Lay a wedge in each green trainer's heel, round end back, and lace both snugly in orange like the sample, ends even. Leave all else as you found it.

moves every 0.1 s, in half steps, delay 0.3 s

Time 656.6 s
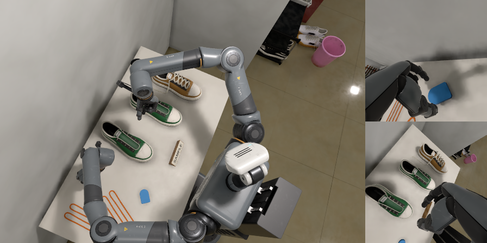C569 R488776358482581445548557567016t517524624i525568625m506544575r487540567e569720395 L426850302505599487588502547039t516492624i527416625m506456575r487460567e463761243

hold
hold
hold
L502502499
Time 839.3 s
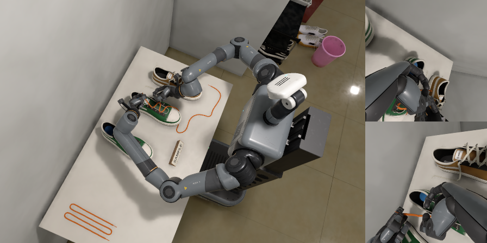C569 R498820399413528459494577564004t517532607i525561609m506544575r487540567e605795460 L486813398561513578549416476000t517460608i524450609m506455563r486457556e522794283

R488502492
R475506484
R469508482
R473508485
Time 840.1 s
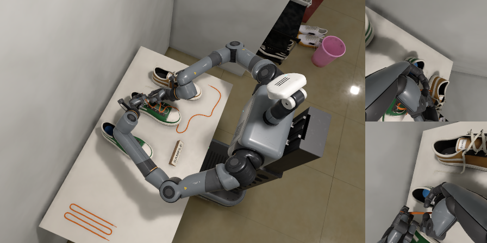C569 R491822395413527460495577563004t517532607i525561609m506544575r487540567e598797455 L486813398561513578549416476000t517460608i524450609m506455563r486457556e522794283

hold
hold
Rt500506500i500495500
hold
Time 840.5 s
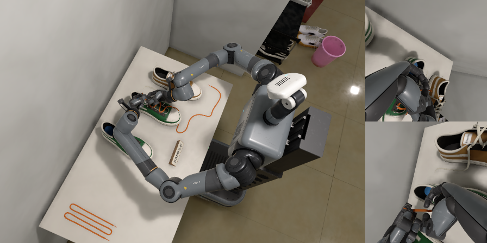C569 R489823394412527460495577563004t517532607i525561609m506544575r487540567e597797454 L486813398561513578549416476000t517460608i524450609m506455563r486457556e522794283

Ri500495500
Rt500503500i499495500
Rt500502500i500495500
Rt500503500i500495500
R500502500t500503500i500495499
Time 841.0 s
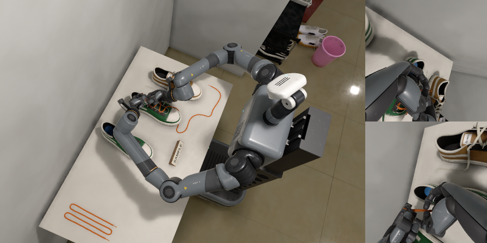C569 R489823394413527460495577563000t517538607i525555609m506544575r487540567e597797454 L486813398561513578549416476000t517460608i524450609m506455563r486457556e522794283

Rt500504500i500495499
R502504499t500505500
Rt501502498i500497498
Rt501506497i500494496m500500497r500500498
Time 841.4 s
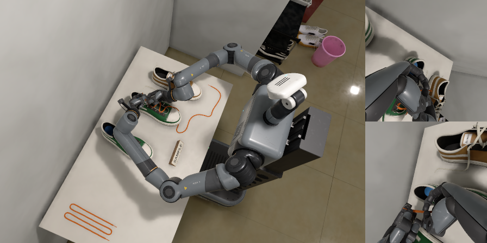C569 R489823394412527460495577563000t517539608i524551610m506544575r487540567e597797454 L486813398561513578549416476000t517460608i524450609m506455563r486457556e522794283

Rt501506496i500493495r500500497
Rm500500497
Rm500500497r500500497 Lt501495497i500504497m500500501r500500501
Rm500500497r500500497 Lt501500499i500498499m500501505r500501505
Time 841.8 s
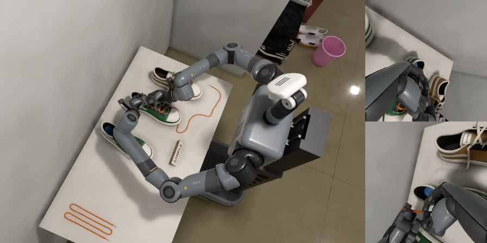C569 R489823394412527460495577563000t517539608i524550610m506544572r487540564e597797454 L486813398561513578549416476000t517460608i524449609m506455563r486457556e522794283

Rm500500497r500500497 Lt501506499i501492499m500499507r500502508
Rm500500497r500500497 Lt501508500i501491500m500501509r500500507
Rm500500497r500500497 Li501492500m500501507r500500506
Rm500500497 Li500496500r500501504
Rm500500497r500501498 Li500499500m500500502
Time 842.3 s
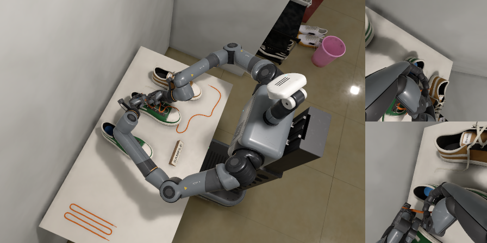C569 R489823394413527460495577563000t517539608i524550610m506544569r487540561e597797454 L486813398561513578549416476000t518464607i525443608m506455570r487459563e522794283

Rm500500497
Rm500501498r500501499 L496500491497502499500
Rr500501499 L488500475495502498500
R506500498501510491500r500501499 L488504458484500493500
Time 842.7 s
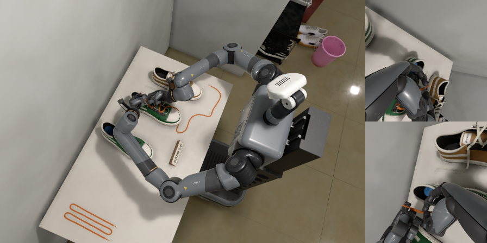C569 R489823394413527460495577563000t517539608i524550610m506544564r487541558e597797454 L486813398561513578548416476004t518468608i525439609m506456575r487460567e522794283

R517502493501526474500r500501499 L499514447471502486500
R524502491498536462500r500501499 L514522441459504482500
R527504492499540458500e433478466 L521528438450504476500e487468494
R528504494500540457500e423452474 L525532443448504475500
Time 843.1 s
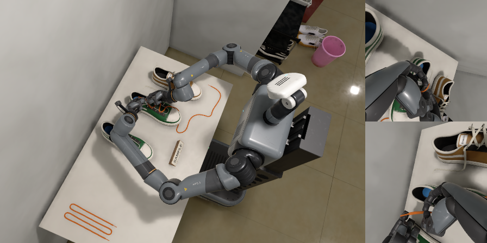C569 R491824394412534467507577563000t517539608i524550610m506545564r487542557e593798452 L485814390563519575543411486004t518468608i525439609m506456575r487460567e521790280

R526506494500540457500e423438474 L529538454445504474500
R524508495500540457500e430438469 L535540469445506474500
R522510496500542457500e439442466 L538544483445506474500
R522514496499542458500e447448463 L541548490445506474500
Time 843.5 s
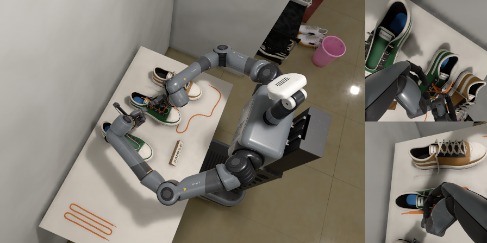C569 R497826393421561491547569554000t517539608i524550610m506545564r486543556e579790446 L490822377569533564527406520004t518468608i525439609m506456575r487460567e518784281

R520516497499540458500e453452462 L543548494445506474500
R521518498499540458500e459458460 L533536496456504481500
R521518498499540458500e464466458 L516518498
R516514498500530466500e474474465
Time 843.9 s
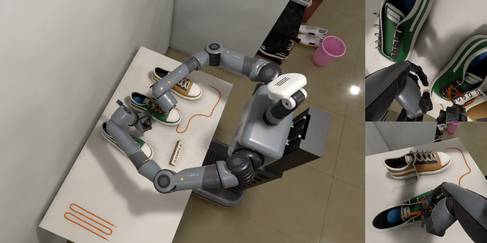C569 R503830392444582512580549534000t517539608i524550610m506545564r486543556e567778438 L499832374579541546510418556004t518468608i525439609m506456575r487460567e515782294

R507506497500514483500e489490483 L502500499500500500500
L500498500
hold
hold
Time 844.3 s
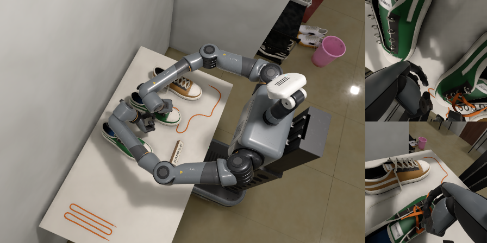C569 R507833392469593521595529515000t517539608i524550610m506545564r486543556e561773432 L501835373581542542507423564004t518468608i525439609m506456575r487460567e515782298

hold
hold
hold
hold
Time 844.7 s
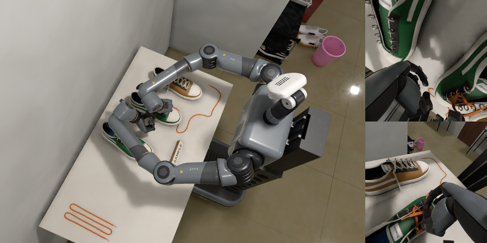C569 R507833392469593521595529515000t517539608i524550610m506545564r486543556e561773432 L501835373581542541507423564004t518468608i525439609m506456575r487460567e515782298

R501508502507510508500e497492499
R503514501514522514500e494486496
R502516499515526516500e490482491
R501516497515524516500e492484490
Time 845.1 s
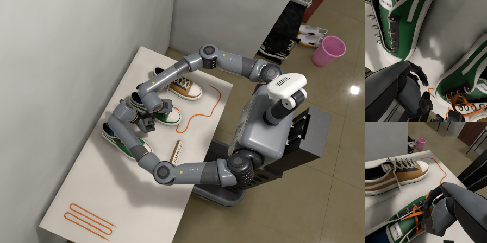C569 R507834393467591524594530513000t517539608i524550610m506545564r486543556e561772431 L501835373581542542508423564004t518468608i525439609m506456575r487460567e515782298

R502510499510514509500e495490493
R503502501503504503500
hold
R500500500
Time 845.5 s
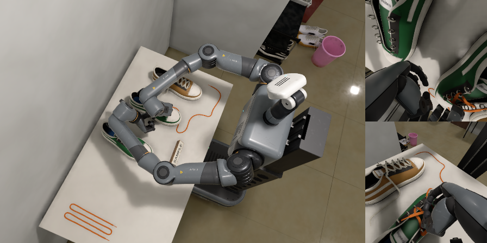C569 R507837393463585539592539502000t517539608i524550610m506545564r486543556e559769430 L501835373581542542507423563004t518468608i525439609m506456575r487460567e515782298

hold
hold
R500502496
R500504496
R500504496
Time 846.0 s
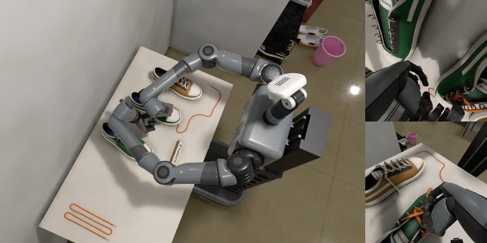C569 R507837393463585539592539502000t517539608i524550610m506545564r486543556e560769430 L501835373581542542507423563004t518468608i525439609m506456575r487460567e515782298

hold
hold
hold
hold
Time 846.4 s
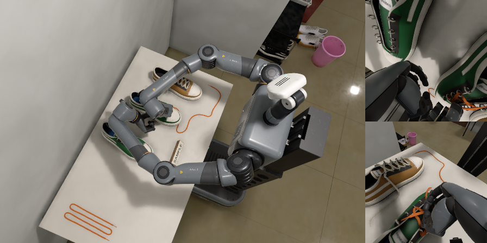C569 R507837392463585539592539502000t517539608i524550610m506545564r486543556e559770429 L501835373581542542508423564004t518468608i525439609m506456575r487460567e515782298

R498498505 L495500498
R495496510 L490500495
R492498512 L488500496
R491500510 L488500496
R490500506496504495500 L488500496
R491500504492508490500 L488500496
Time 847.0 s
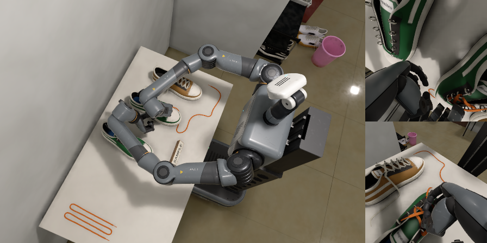C569 R506837394463585538592539502000t517539608i524550610m506545564r486543556e559769430 L499835373581542542507423564004t518468608i525439609m506456575r487460567e515782298

R490502502489514483500 L488500496
R488502502484520476500 L488500496
R488502502481524473500
R490502502480524476500 L497500499
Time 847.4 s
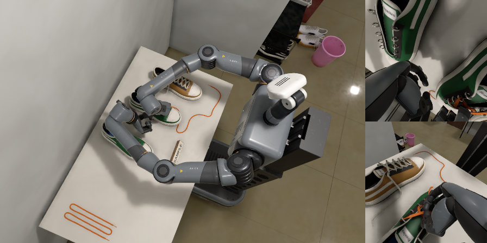C569 R504837395472589536594532494000t517539608i524550610m506545564r486543556e559770427 L496835372581542542507423563004t518468608i525439609m506456575r487460567e514781299

R489502504476524483500
R488500509473526491500
R488498513474528495500
R488498513480528497500
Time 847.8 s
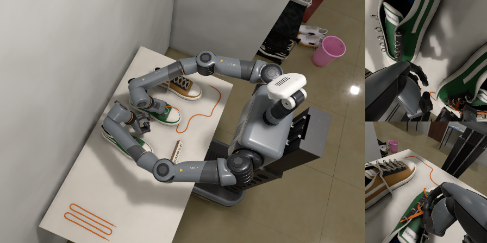C569 R503838395492596526596514476000t517539608i524550610m506545564r486543556e557774420 L495835371581542542507423564004t518468608i525439609m506456575r487460567e514781300

R488498513489524498500
R489496515496520500500
hold
R500498504501504502500
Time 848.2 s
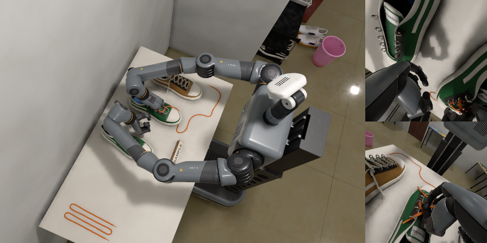C569 R500838397500600510589505455000t517539608i524550610m506545564r486543556e558775421 L495835371581542542508423564004t518468608i525439609m506456575r487460567e514781300

R500500500
hold
hold
Lt500497500i500503500
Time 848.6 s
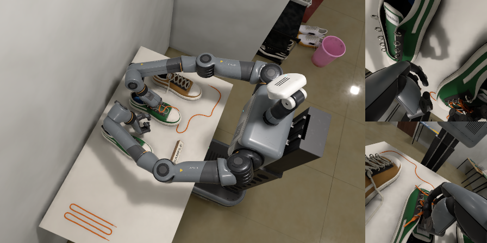C569 R499837399500600509586505448000t517539608i524550610m506545564r486543556e558775422 L495835371581542542508423563004t518468608i525439609m506456575r487460567e514781300

Rt501503498i500498497m500499502r500499502 Lt500494500i500505500
Rt500498499i500505499m500500506r500499505
Rt500494499i501509499m500499510r500498509 Li500505500
Rt500492500i501509500r500499508 Lt500497500i500505500
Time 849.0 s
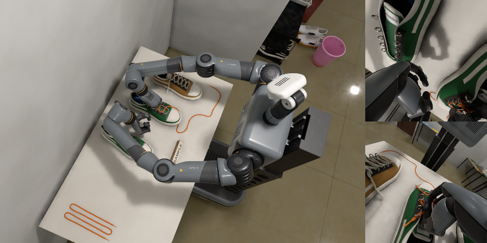C569 R499837398500600509586505448000t517539608i524551610m506544565r487542557e558775422 L495835371581542542508423564000t518465608i525443609m506456575r487460567e514781300

Rt500494500m500500505 Lt500497500i500505500
Rm500500502 Lt500497500
Lt500500499i500501499
R501496502m500500501 Lt500497498i500503498m500500499r500500498
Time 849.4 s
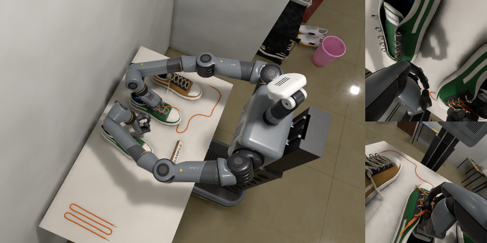C569 R499837398500600509586505448003t517532607i525560609m506544574r487541566e558775422 L495835371581542542508423564000t518461608i524448609m506456575r487460567e514781300

R499480503 Lt500498498m500500497r500500497
R498464507495498504500 L501498502501504504500t501495498i500505498r500500497
R498464516484494513500 L501492514506520521500t501498499i500502499m500500497r500500497
R499474526474490523500 L503484531513538540500m500500497r500500497
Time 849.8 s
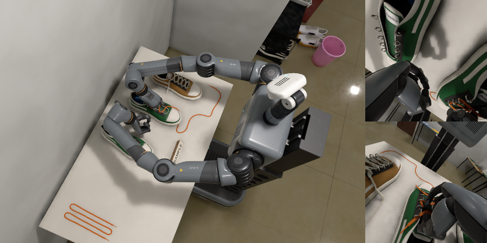C569 R499836399500600509586505448004t517532607i525561609m506544575r487541566e558775422 L495835371581542542507423564000t517460607i524449608m506456574r487460565e514781300

R499482530468488528500 L504478539517546549500m500500497r500499498
R500484532464488529500 L506480536516548552500t500498499r500499498
R497486531464488529500 L507480534518548551500r500499499
R496486529465488531500 L506480532518546551500
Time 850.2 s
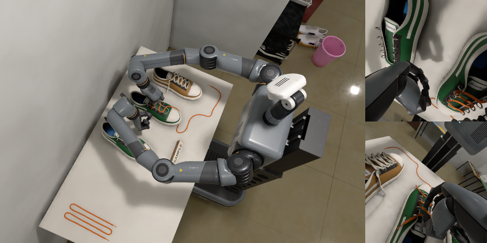C569 R498830403485599492588510453004t517532607i525561609m506544575r487541566e564775435 L496833376576559527540424551000t517460607i524449608m506456570r487460562e513776299

R494488530465488531500 L506480532518546551500
R496488529468490528500 L507482536518546551500
R498494518481494516500 L507490536518548551500
R500498506 L507498536518548551500
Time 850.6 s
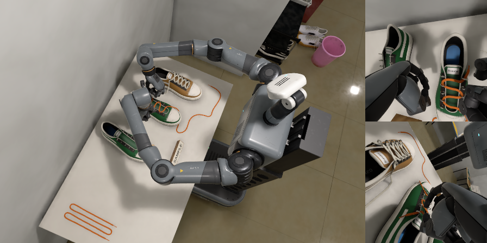C569 R496826409463585462588519458004t517532607i525561609m506544575r487541566e574779447 L496829384552585511584447515000t517460607i524449608m506456569r487459561e512770296

L505508535517546549500
R499500498500500500500 L505516535517546549500t501499499
L505520535516544547500
L504524533516538541500
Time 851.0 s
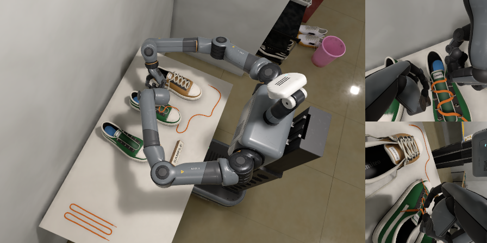C569 R496825411460581456588521458004t517532607i525561609m506544575r487541566e576780449 L497829391524597509596478482000t517460607i524449608m506456569r487459561e511766293

L502530521509522524500
L497534510504508509500
L489526504
L482510505t501497499i500503499
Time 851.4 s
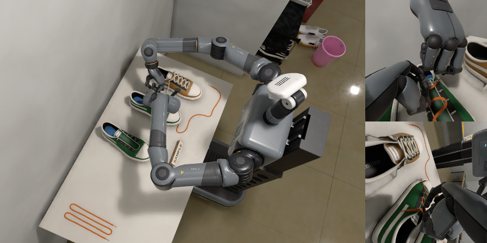C569 R496825411460580456588521458004t517532607i525561609m506544575r487541566e576780449 L497834398499599516589508456000t517461607i524449608m506456569r487459561e512768292

L481500505t501495498i500504498m500500498r500500499
L482496505m500500497r500499497
L488496502
Lm500500497r500499497
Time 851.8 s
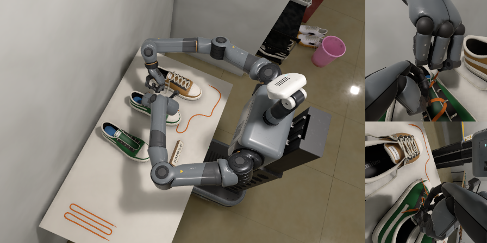C569 R496825411460580456588521458004t517532607i525561609m506544575r487541566e576780449 L494838399498599516589509455000t517461607i524450608m506456568r487459561e512770293

Lm500499498
Lm500499498
hold
R500502500
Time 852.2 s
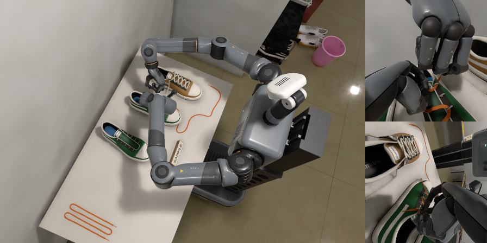C569 R496825411460580456588521458004t517532607i525561609m506544575r487541566e576780449 L492837399498599517589509455000t517460607i524450608m506456565r486457557e512769294

R501518502498500501500
R501536504497500503500
R502544506495502504500
R502540506495502504500
R499534503497500503500
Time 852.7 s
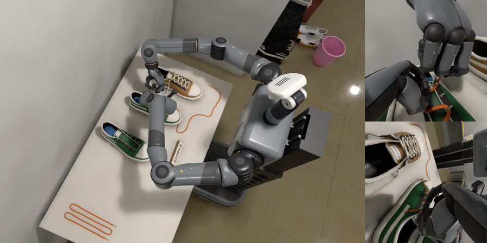C569 R496830411459579455588522458004t517532607i525561609m506544575r487541566e577782449 L492837399498599517589509455000t517460607i524450608m506455564r486457557e512769294

R495528498499500503500
R493524492
R491518488
R492514490
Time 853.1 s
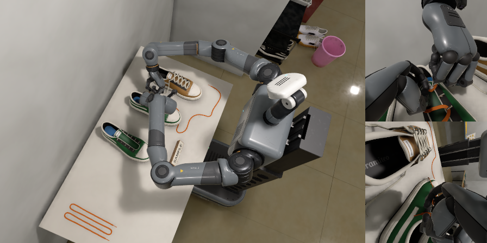C569 R495837412457577454587523457004t517532607i525561609m506544575r487541566e578785448 L492837399498599516589509455000t517460607i524450608m506455564r486457557e512769294

R493510494
R497506497
hold
hold
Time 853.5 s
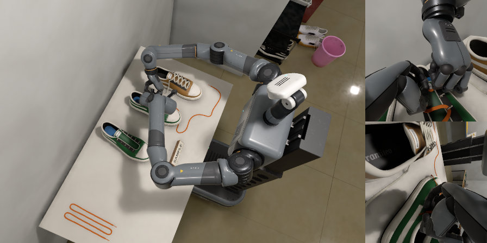C569 R494840410457577454587523456004t517532607i525561609m506544575r487541566e576786446 L492837399498599516589509455000t517460607i524450608m506455564r486457557e512769294

hold
Rt500505501i499495500 Lt501495498i500504497
hold
Rt500505500i499495500
Rt500504500i499495500 Li500505498
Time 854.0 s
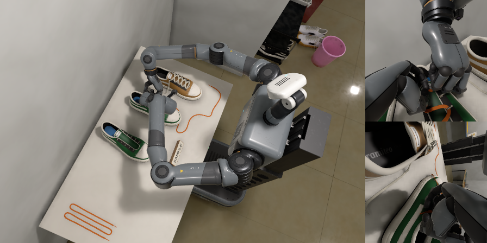C569 R494840410457577454587523456001t517534608i525558609m506544575r487541566e576786446 L492837399498599516589509455000t517460607i524450608m506455564r486457557e512769294

Ri499495500
Rt500503500i499495499
Rt500504499i499494498 L501488497t502494498
Rt500505499 L504468494i500505497
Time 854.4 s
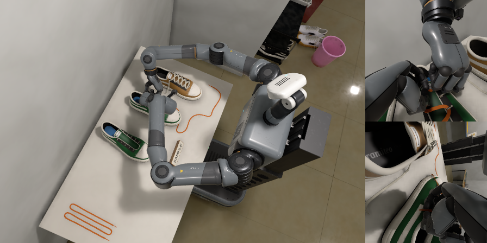C569 R494840410457577454587523456000t517538608i524553610m506544575r487541566e576786446 L492837399498599516589509455000t517460607i524450608m506455564r486457557e512769294

L507452491
Rt501502498i500497498 L509448490e499480487
R502494506504502500500t501505497i500495497m500500497r500500498 L512450493e499484487
R506486515513504499500t501507496i499493495r500500497 L515450494
